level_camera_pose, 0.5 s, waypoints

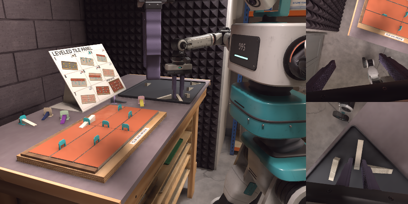R 127 358 1216, 0 100 0, -97 0 -24, 25. L -5 84 501, 0 100 0, -8 0 100, 128. Base. Camera 1277, 0 31 95, 100 1 0
R532589554500600500403500476025 L499521375500600500492500600128 B500500500

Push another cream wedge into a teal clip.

R532589554500600500403500477000
